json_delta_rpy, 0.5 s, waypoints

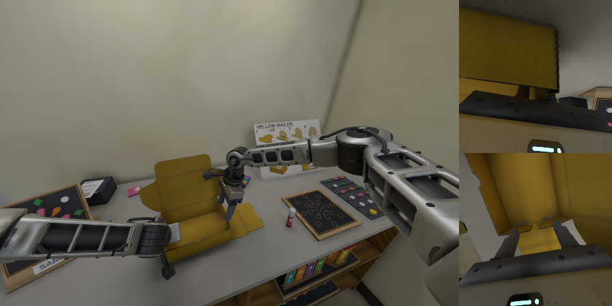R 505 -140 857, 1 23 -97, 100 1 2, 69. L 503 72 809, 61 5 -79, -2 100 5, 18. Base. Camera 124 -29 1290, 84 -29 -46, -32 -95 0

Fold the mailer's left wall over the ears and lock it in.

{"right": {"position": {"x": -5.0, "y": -1.7, "z": -15.6}, "rotation": {"roll": -0.6, "pitch": 1.1, "yaw": 0.0}, "grip": 0.50}, "left": {"position": {"x": 0.4, "y": -0.1, "z": -2.2}, "rotation": {"roll": 0.1, "pitch": 0.1, "yaw": -0.1}, "grip": 0.16}, "base": {"forward": 0.0, "left": 0.1, "turn_left": 0.0}}
